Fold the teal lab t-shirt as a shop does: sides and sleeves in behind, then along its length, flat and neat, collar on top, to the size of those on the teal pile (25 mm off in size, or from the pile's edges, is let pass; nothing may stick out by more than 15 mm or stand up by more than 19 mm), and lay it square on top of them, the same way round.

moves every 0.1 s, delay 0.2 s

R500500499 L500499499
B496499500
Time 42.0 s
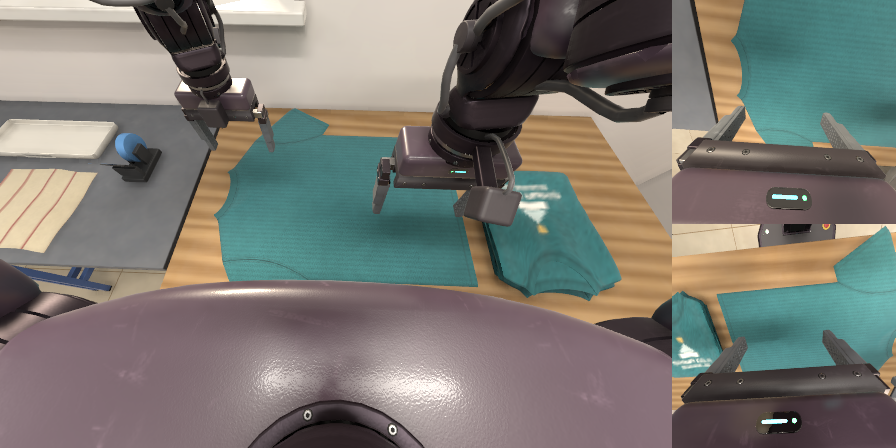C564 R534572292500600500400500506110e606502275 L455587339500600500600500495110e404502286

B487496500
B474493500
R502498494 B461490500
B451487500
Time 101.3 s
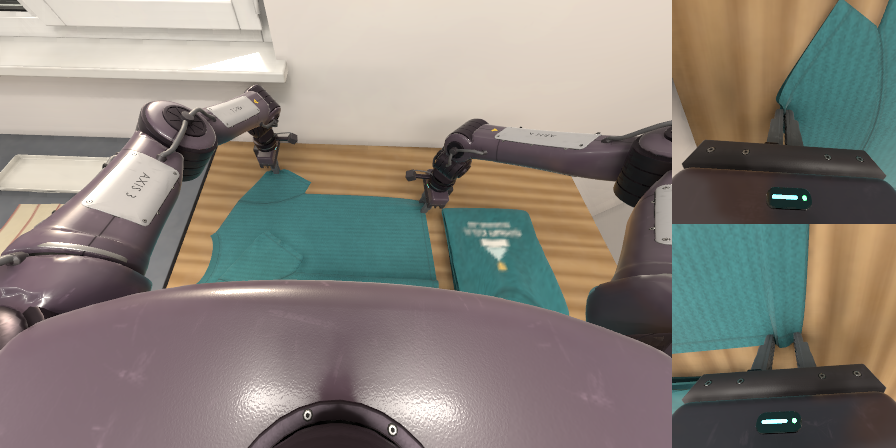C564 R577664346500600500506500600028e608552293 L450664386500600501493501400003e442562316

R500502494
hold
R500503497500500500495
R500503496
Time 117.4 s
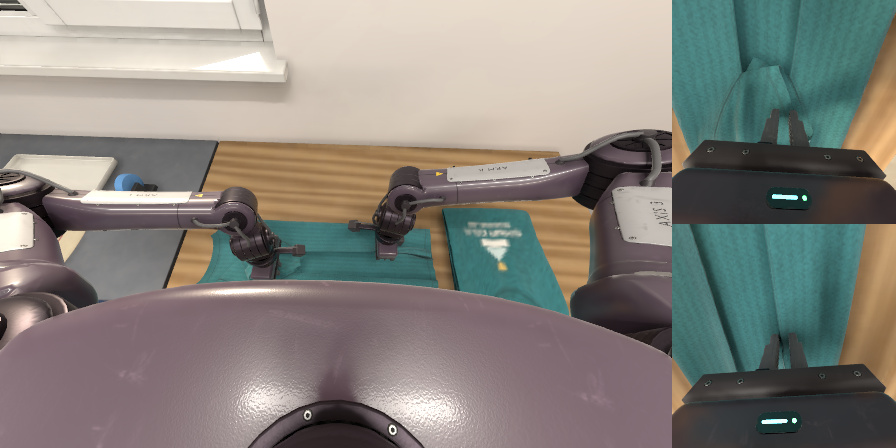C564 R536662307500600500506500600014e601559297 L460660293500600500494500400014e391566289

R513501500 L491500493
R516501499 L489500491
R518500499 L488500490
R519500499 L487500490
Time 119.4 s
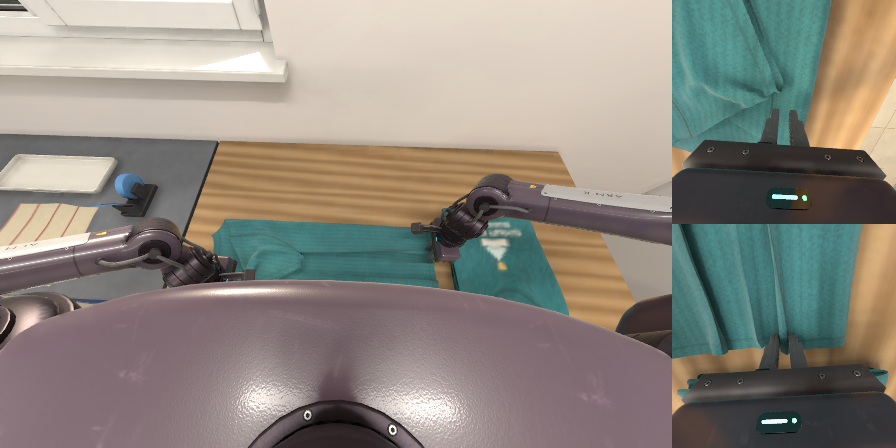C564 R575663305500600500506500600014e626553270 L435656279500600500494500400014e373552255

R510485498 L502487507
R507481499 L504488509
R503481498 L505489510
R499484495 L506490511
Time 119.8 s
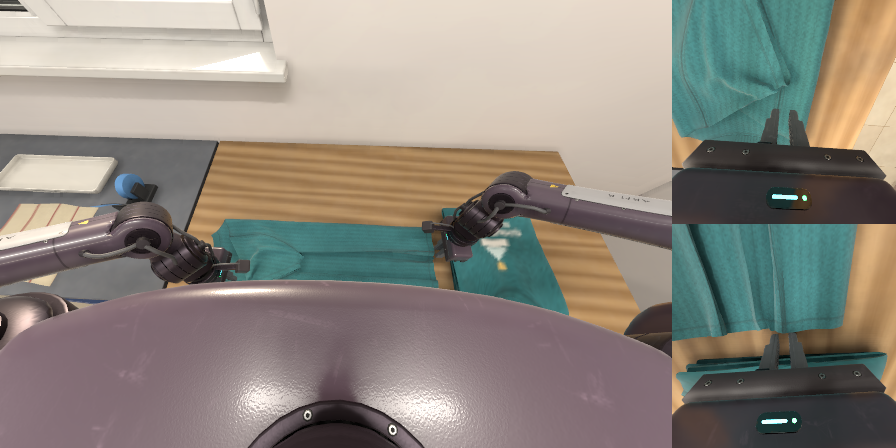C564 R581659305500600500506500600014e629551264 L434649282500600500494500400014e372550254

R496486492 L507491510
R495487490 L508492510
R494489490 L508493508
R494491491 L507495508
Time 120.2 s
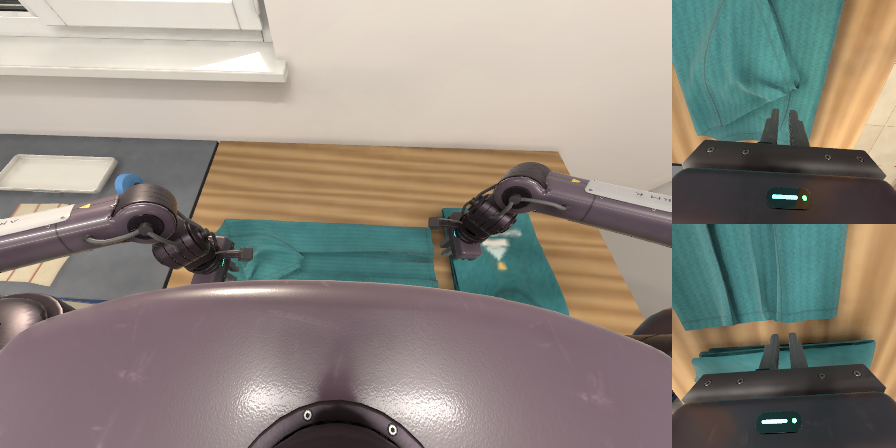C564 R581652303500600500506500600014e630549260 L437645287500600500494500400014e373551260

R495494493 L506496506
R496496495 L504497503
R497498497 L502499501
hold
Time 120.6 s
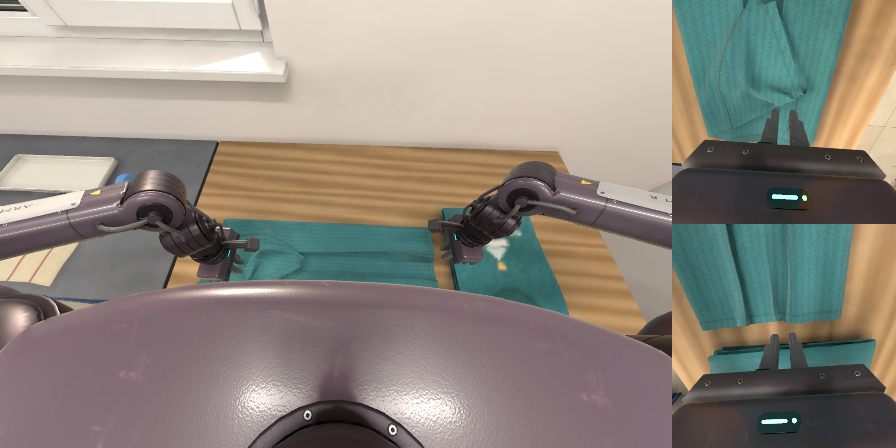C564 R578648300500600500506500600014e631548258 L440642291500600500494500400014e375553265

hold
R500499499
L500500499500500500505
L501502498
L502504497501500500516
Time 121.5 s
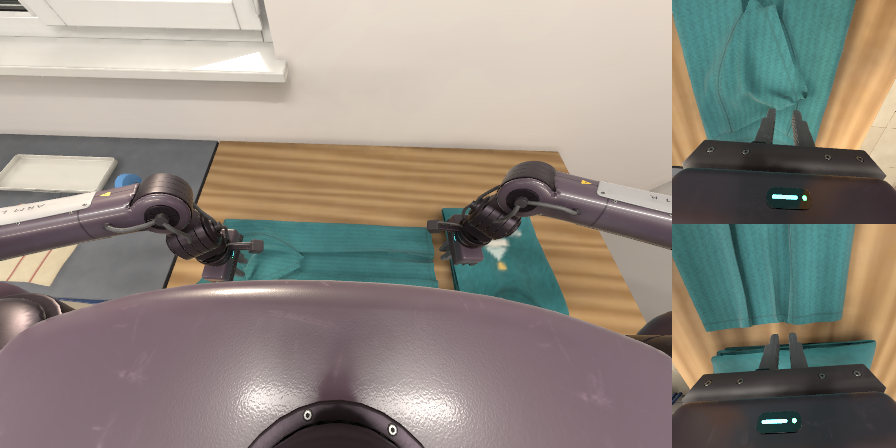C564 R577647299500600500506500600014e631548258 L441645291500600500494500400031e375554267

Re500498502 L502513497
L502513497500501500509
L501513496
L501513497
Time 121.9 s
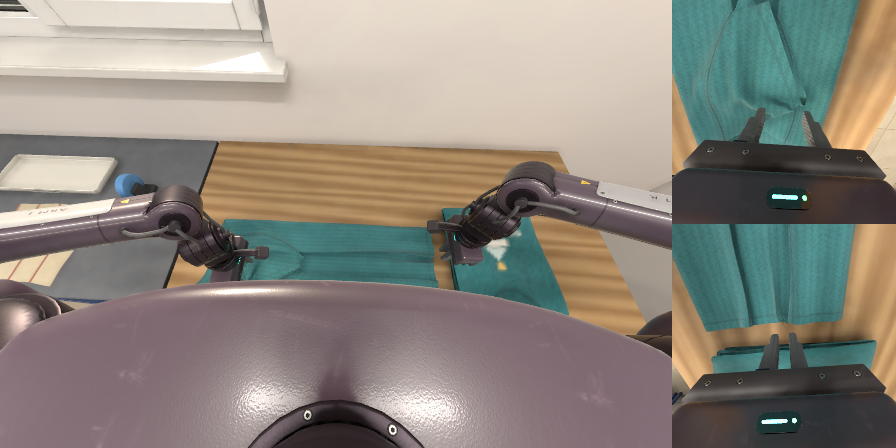C564 R577648299500600500506500600014e631548258 L443651289500600500494500400060e377555269

L501513498
L501513498
L500513498
L500512498
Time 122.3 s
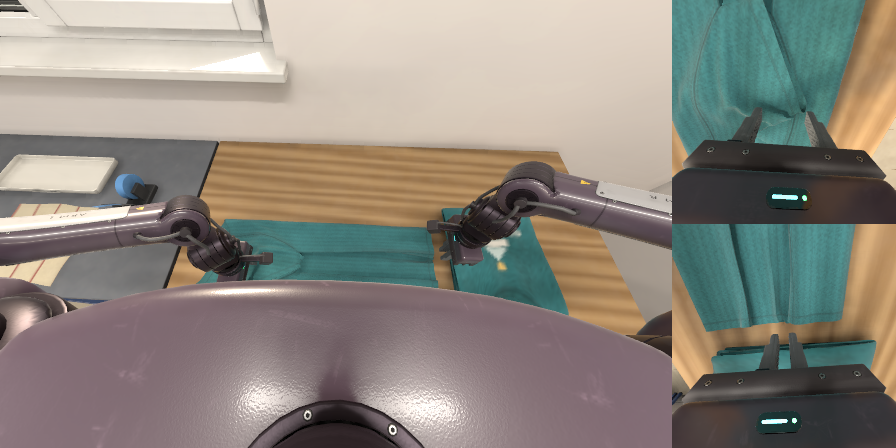C564 R577648299500600500506500600014e631548259 L443657288500600500493500400062e378558271

L500509499
L500506499
L500503499
hold
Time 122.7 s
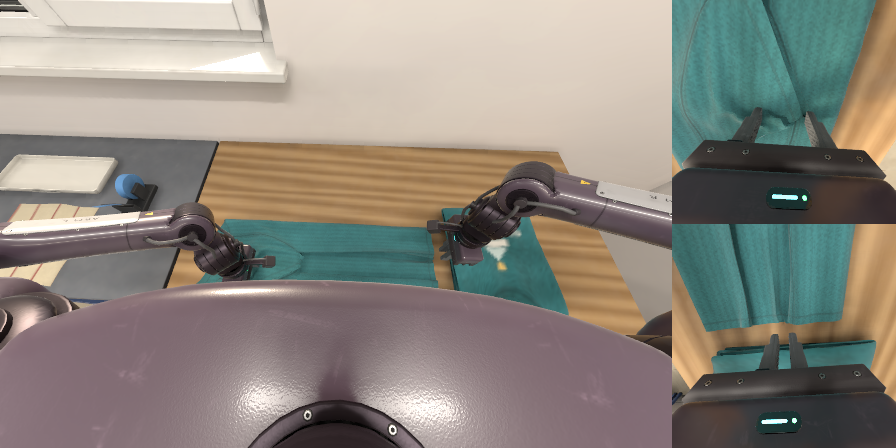C564 R577648299500600500506500600014e631548259 L443662288500600500493500400062e378560272

hold
hold
L500496499
L500492499
L499488499
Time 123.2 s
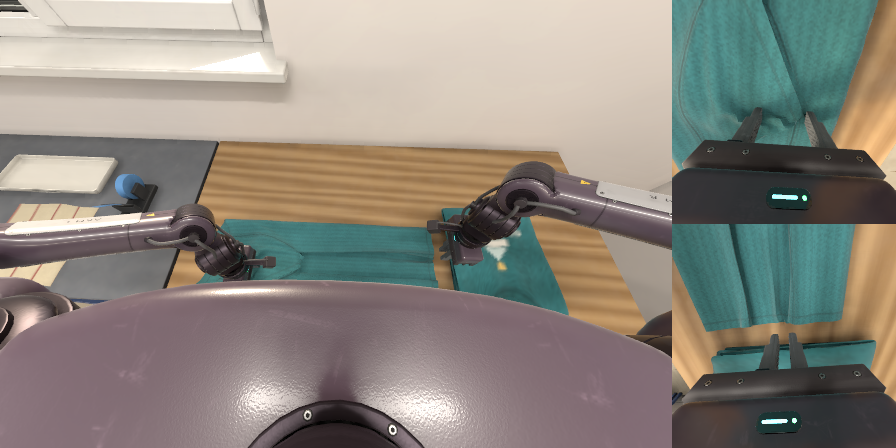C564 R577648299500600500506500600014e631548259 L443663288500600500493500400062e378560272

L500485499500500500496
L500484499
L500484499500500500491
L501484499
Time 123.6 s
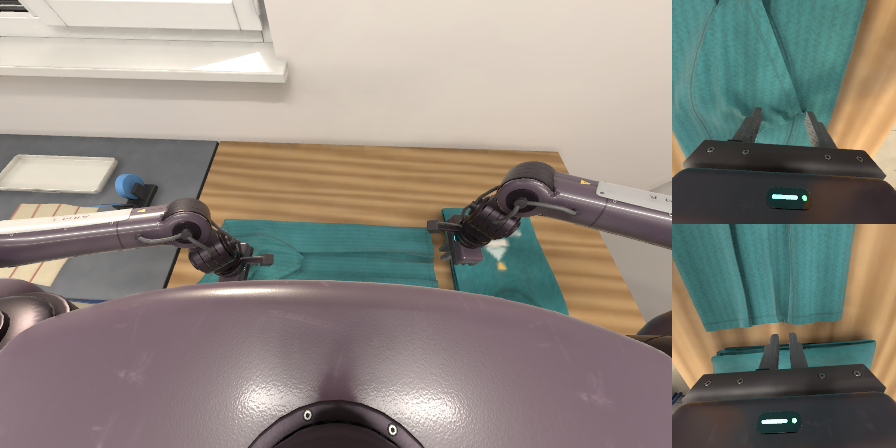C564 R577648299500600500506500600014e631548259 L443657288500600500493500400062e378558271

L503484499500500500485
L503484499
L503485499500500500482
L504487499
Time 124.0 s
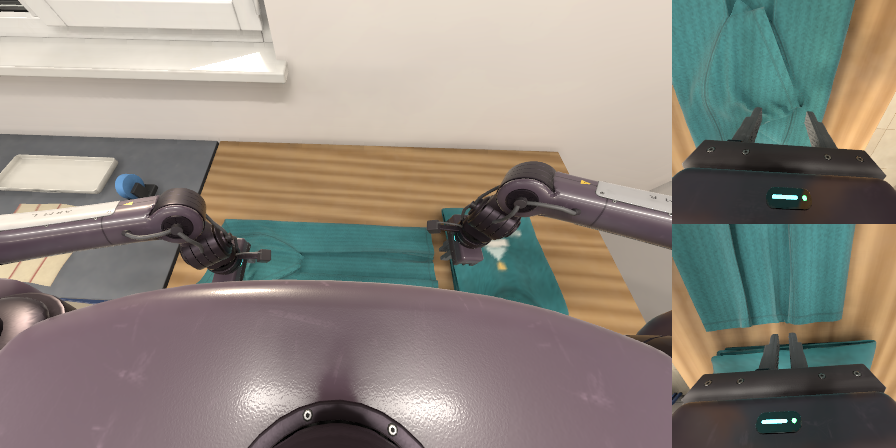C564 R577648299500600500506500600014e631548259 L444650288500600500493500400062e377556270

L503491499
L501495499
hold
hold
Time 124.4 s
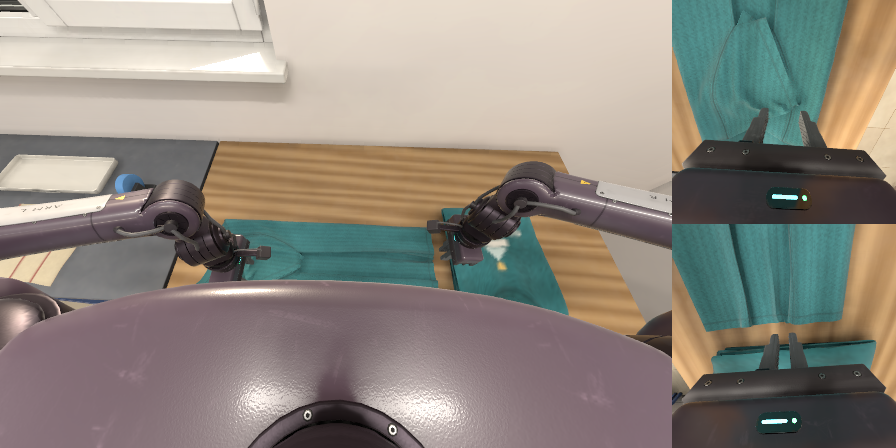C564 R577648299500600500506500600014e631548259 L445645288500600500493500400044e377555271

hold
L500500499 B499498503
B495491510
B489482522
B484472533
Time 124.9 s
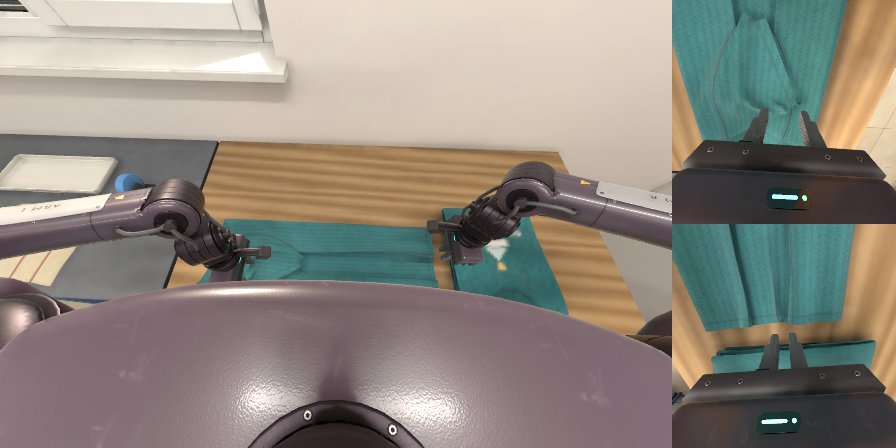C564 R578648299500600500506500600014e631548258 L445645288500600500493500400044e377555271

B480463543
B476456551
B473451558
B471446563
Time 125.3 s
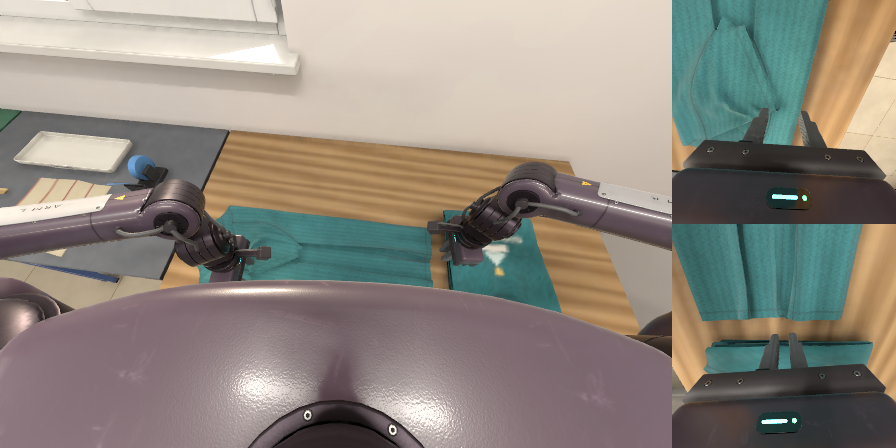C564 R578647299501600500506500600014e632548258 L446645287500600500493500400044e378555271

B470443567
B470443568
B471444566
B472446563
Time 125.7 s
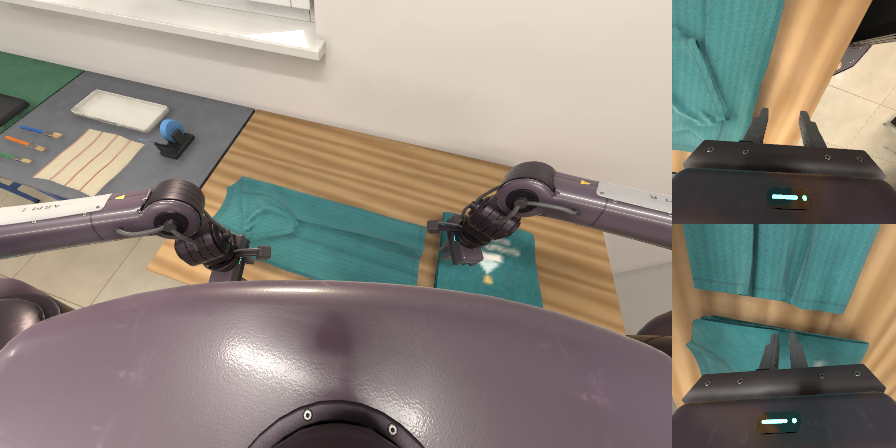C564 R578647299500600500506500600014e631548259 L446645288500600500493500400044e378555271

B473450559
B476456552
B480464543
B484472534
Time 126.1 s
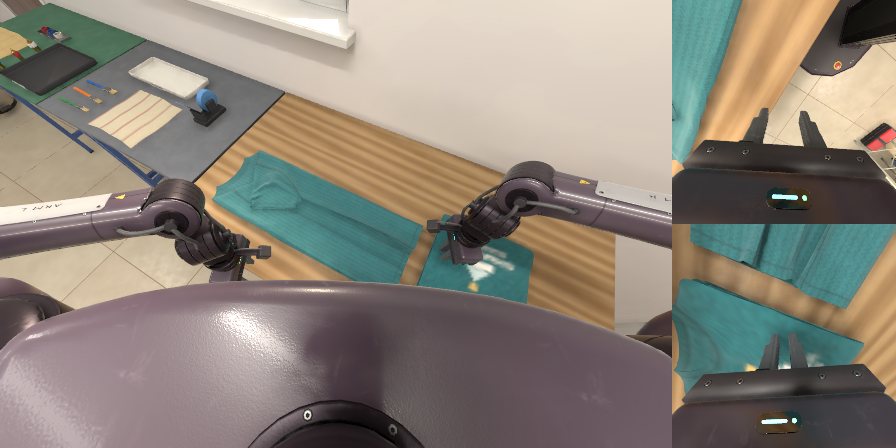C564 R577648300500600500506500600014e630548259 L445645288500600500493500400044e377555272

B489481523
B495491512
hold
hold
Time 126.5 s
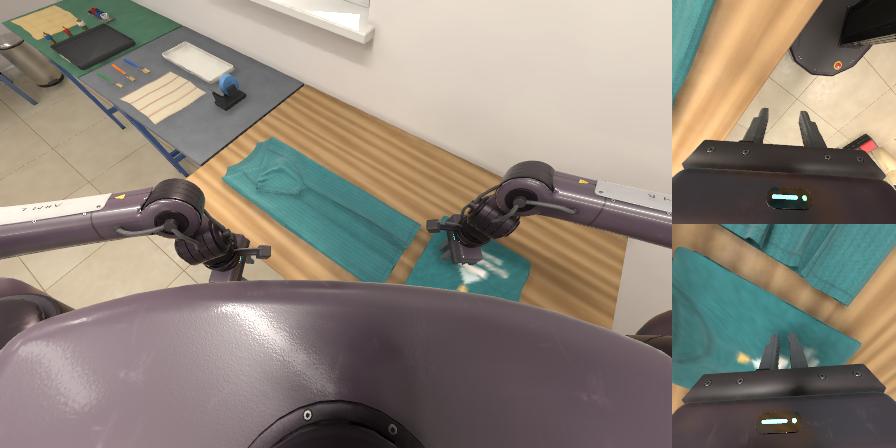C564 R577648300500600500506500600014e630548260 L445645288500600500493500400044e376555272

hold
hold
hold
hold
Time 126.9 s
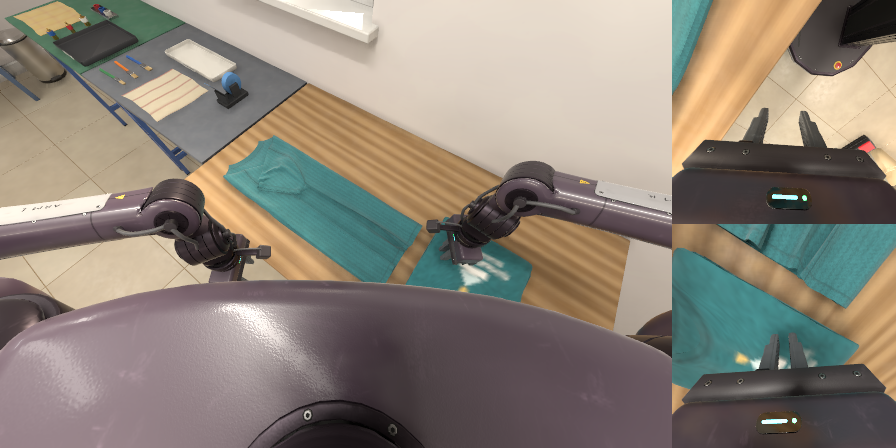C564 R578648299500600500506500600014e631548258 L446645288500600500493500400044e378555271

hold
hold
hold
hold
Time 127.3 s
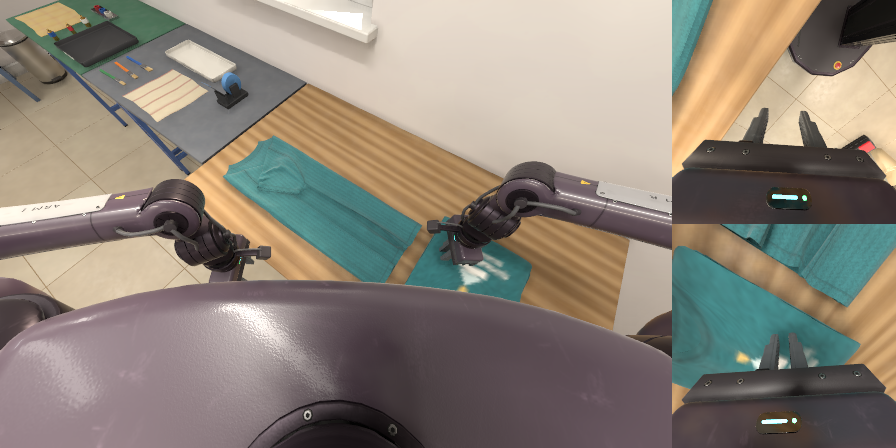C564 R577648299500600500506500600014e630548259 L445645288500600500493500400044e377555271

R500499500500502500500 L502499499500499500500
R500500501500504500503 L505499499500498500500
R499500502500506500500 L509500500500497500500
R499500504500508500500 L512500500500496500500
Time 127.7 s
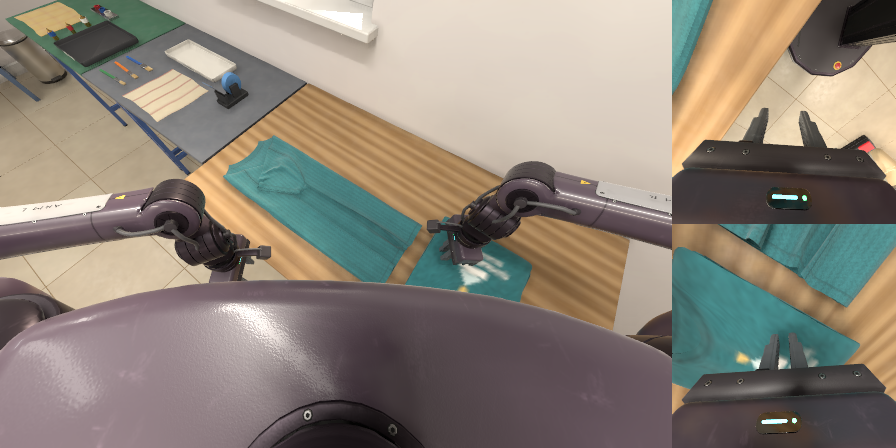C564 R578647299500600500507500600014e631548259 L446645288500600500494500400044e377555272

R499500505500511500500 L515500500500496500500
R499500506500513500500 L519500500500495500500e515504527
R499500507501515500500 L521500500500493500500e518500531
R498500507501516500504 L522500500500493500500e521498532
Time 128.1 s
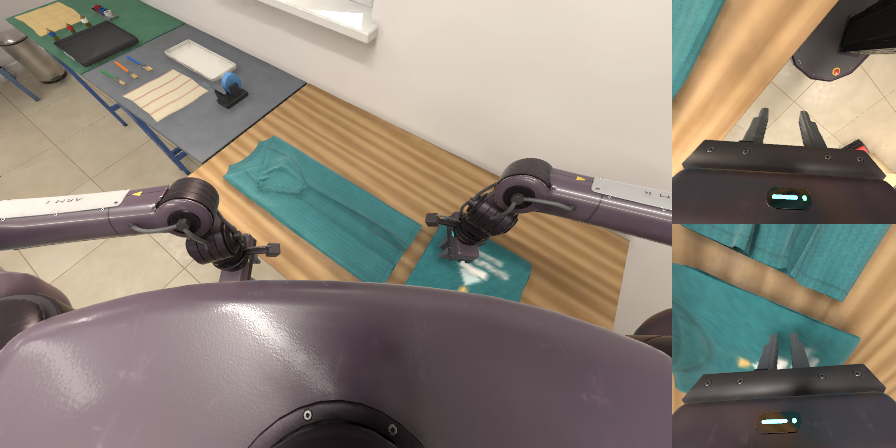C564 R577648301500600499520500598017e630548260 L451645288500600500499500400044e381558278

R498501508500517500500 L523500499500493500500e524498532
R498501508500517500500 L524500500500492500500e527496532
R497500508500517500500 L525500500500492500500e531496531
R497500508500518500504 L525500499500492500500e531494529
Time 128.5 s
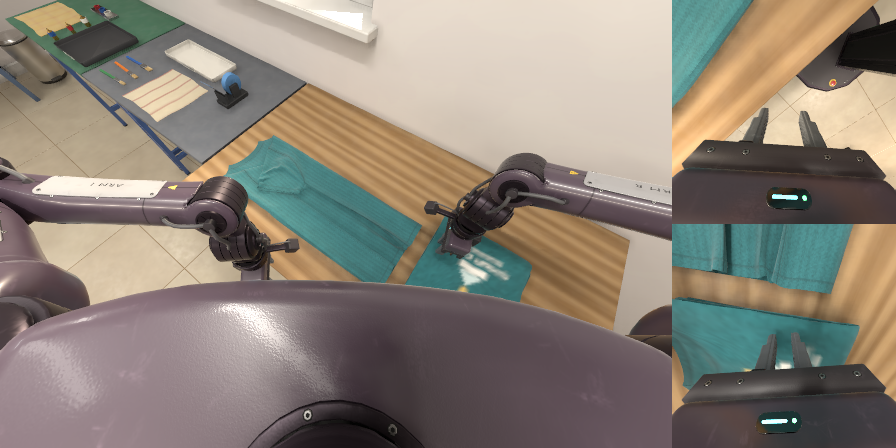C564 R577648305500600500543500590021e629548263 L461645288500600500510500400044e390557292

R497501508501518500500 L524500499500492500500e531492526
R497501508501517500500 L524500500500492500500e530492523
R496501507500517500500 L525501499500492499500e532490520
R495501507500518500505 L524501499500492499500e533489517
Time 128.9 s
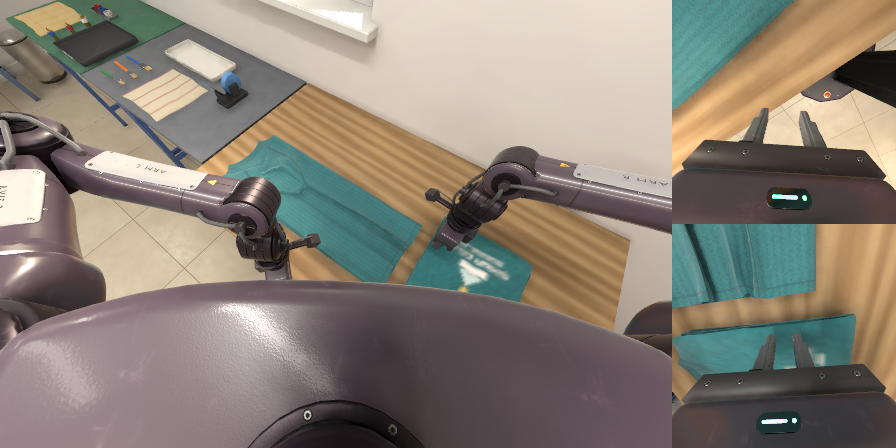C564 R575649309500600500566500575025e627549267 L472645288500600500522500403044e404554305

R496501507500518500500 L524501500500492500500e534490516
R495501507500518500500 L524501499500493500500e534492513
R495500507501518500500 L524501499500493500500e530497510
R495500507501517500503 L523501499500492500500e526503507
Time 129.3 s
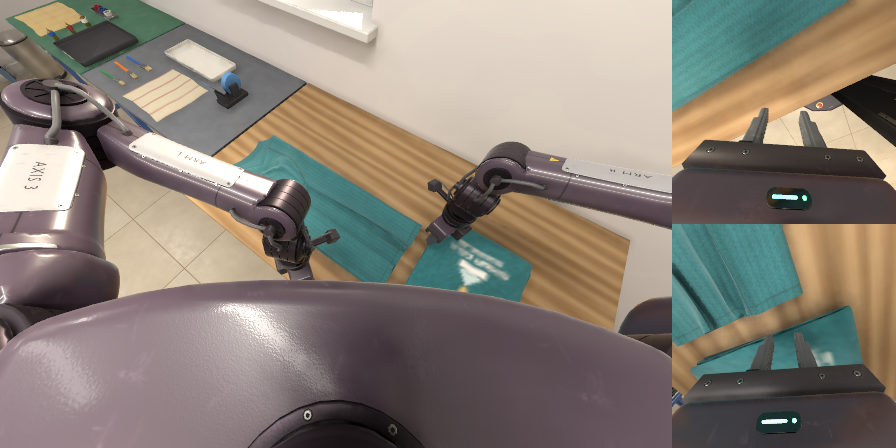C564 R574649312500600500584500555030e626550270 L483646288500600500534500406044e420550313

R495501506500517500500 L523501498500492499500e523505505
R494502506500518500500 L523501498500492499500e523504504
R494501506500518500500 L523501499500492500500e527499504
R494501506500517500504 L524501499500492500500e528494504
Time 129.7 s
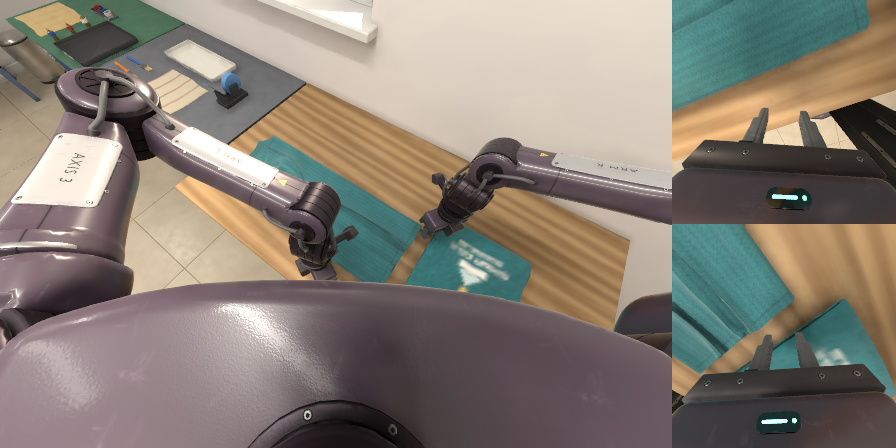C564 R572650316500600500595500530033e624550273 L494647288500600500545500411044e432550317

R495502506500517500500 L524502499501492500500e526497503
R494502506501517500500 L523503498501492500500e524503501
R493502506500517500500 L523504498500492499500e521508499
R493502506500518500503 L523504498500492499500e519508499
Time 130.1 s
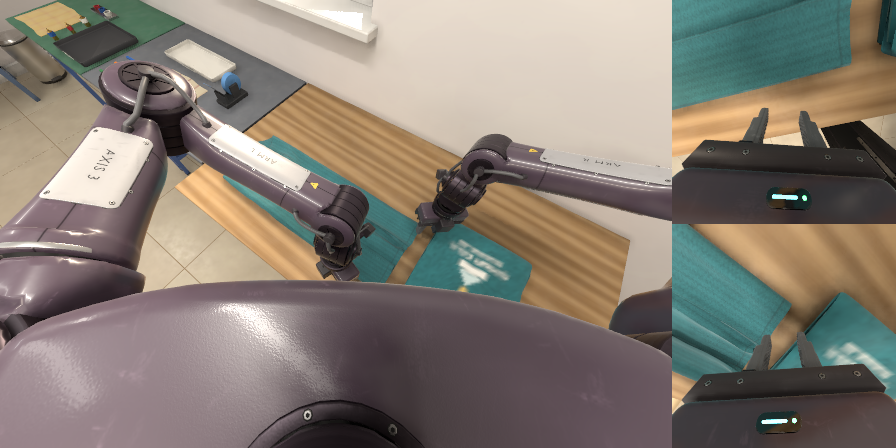C564 R570652319500600500600500503037e622552277 L504648288499600500556500417044e445550318

R494502506500518500500 L522505498500493500500e521508498
R494502506500517500500 L522506498500493500500e521508497
R493502505500516500500 L523506498500492499500
R494502505500516500503 L522506498500492499500
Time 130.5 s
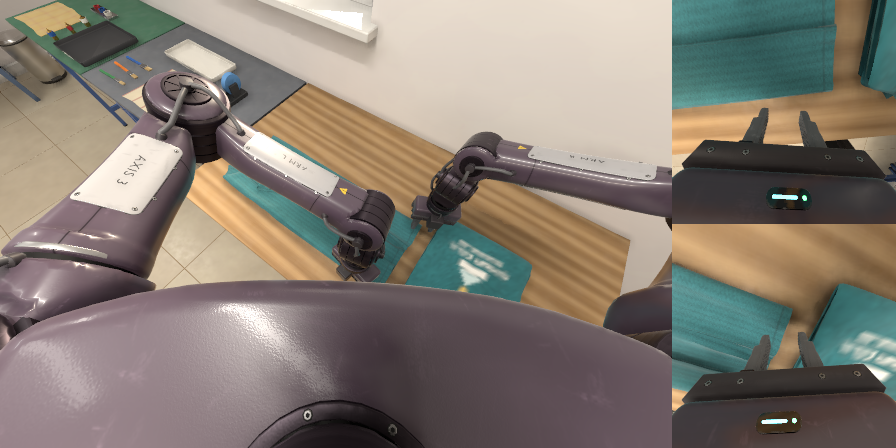C564 R567653322500600500597500476040e619553280 L515650287500600500566500425044e455553317

R494501505501515500500 L519505498500493500500
R494501504501513500500 L517504498501494500500
R495502503500511500500 L514504497501495500500
R496501502500510500500 L512504498500496499500
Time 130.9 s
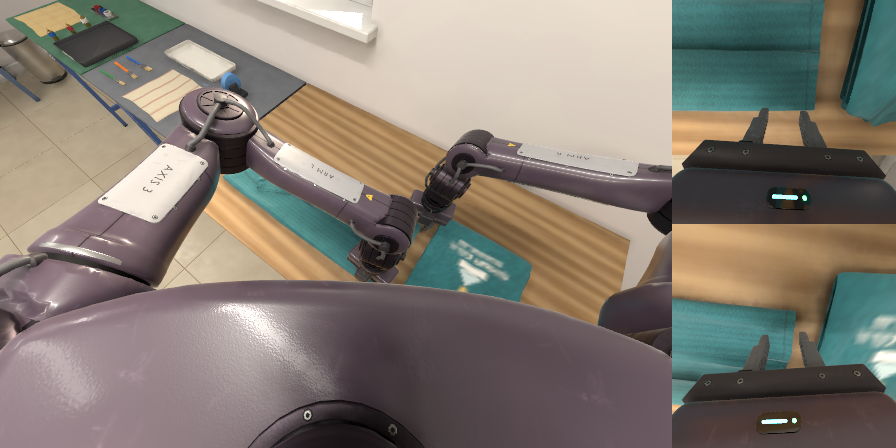C564 R565654325500600500588500453043e617555282 L525653286500600500574500433044e463557315

R496500501500507500500 L508503499500497499500
R497500501500504499500 L505501499
R498500500500502499500 L502500499
L500500499500500500500
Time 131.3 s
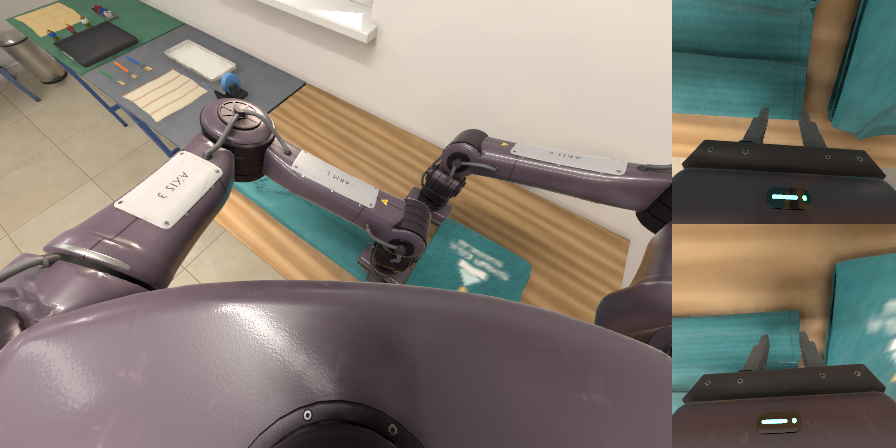C564 R563655326499600500580500440043e616556284 L530655286500600500578500438044e468559313

hold
hold
L499499499
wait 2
R498499499 L498499499
hold
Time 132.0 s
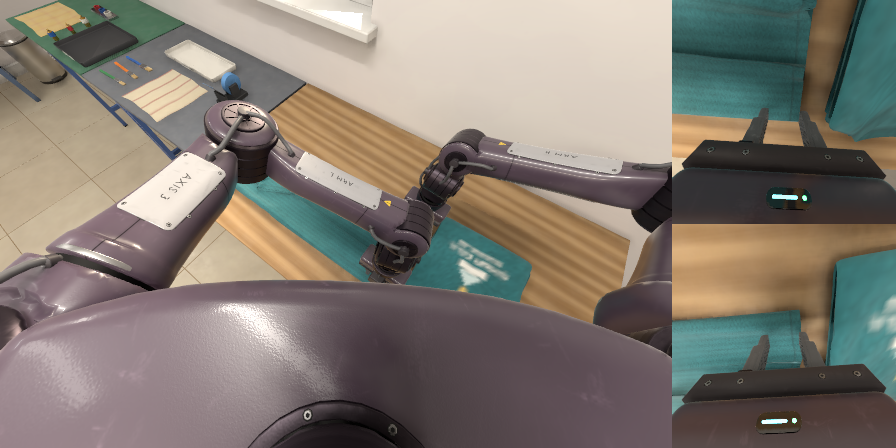C564 R563655326500600500579500439043e615557284 L531655286500600500579500438044e469559313

hold
L499499500
hold
R500500499 L499501499
R500503500 L499504499
R499507500 L499507500
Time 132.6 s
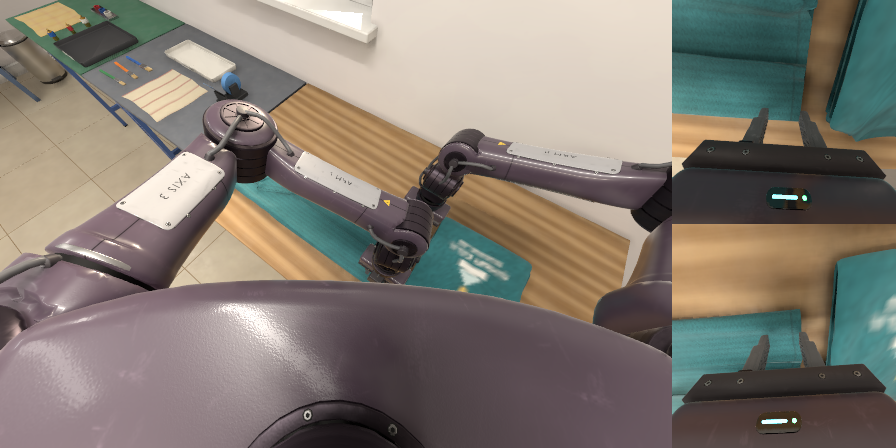C564 R563655326500600500579500439043e615557284 L531655286500600500579500438044e468559313

R499509500 L498509500
R499509501 L498510500
R499509501 L498510500
R499509500 L498509500
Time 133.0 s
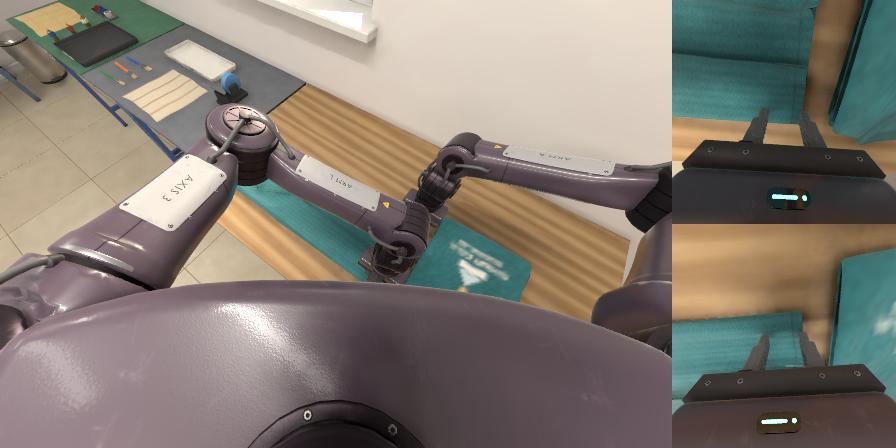C564 R563658327500600500579500439043e614558285 L531658286500600500579500438044e469561313

R500507500 L498507500
R499504500 L499505500e501499500
hold
hold
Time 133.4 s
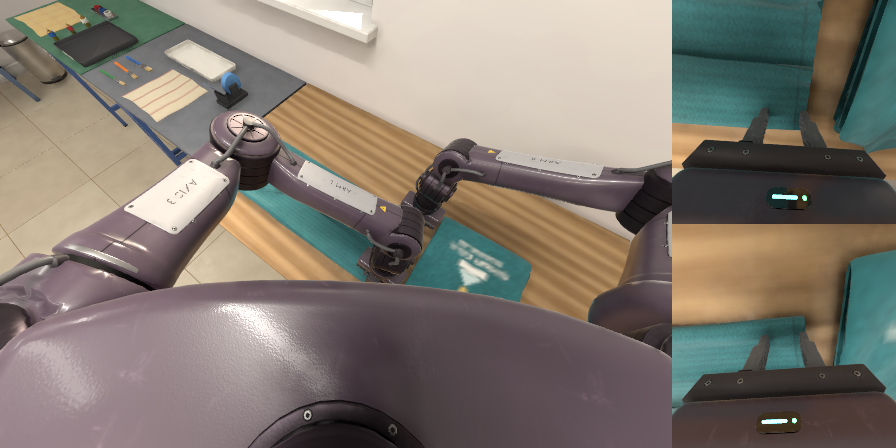C564 R563662327500600500579500439043e613560285 L530662286500600500579500438044e468563312

L499499499
hold
R499500499 L499500499
R500501499 L499501499
R500501499500500501500 L499502499
